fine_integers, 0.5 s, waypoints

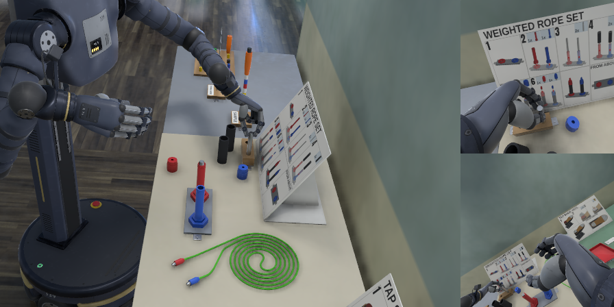R 456 -378 452, 25 89 -39, 97 -25 5, 49, tips 15 15 124, 21 79 126, 4 79 125, -12 80 122, -27 82 110. L 589 150 121, 23 -39 -89, -87 -50 0, 11, tips 15 -33 125, 24 -59 125, 7 -58 126, -10 -40 66, -21 -39 59. Base. Camera 930 -1209 1024, -23 78 -58, 93 34 9
45585,-37800,45215,-17088,-13633,-11798,4941,1490,1457,12428,2100,7877,12552,405,7919,12516,-1240,7988,12174,-2734,8175,10955,58920,14959,12088,24632,-14281,5955,1091,1515,-3282,12505,2357,-5907,12542,674,-5839,12552,-962,-4030,6572,-2142,-3872,5937,0,0,0

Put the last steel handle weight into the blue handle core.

45580,-37815,45195,-17088,-13634,-11797,4991,1506,1443,12428,2096,7883,12549,406,7901,12513,-1244,7968,12172,-2735,8180,10953,58921,14963,14363,24633,-14280,5950,0,1540,-4278,12152,2267,-5646,12425,572,-5506,12339,-959,-4033,6145,-2048,-3998,5609,-8,1,-2
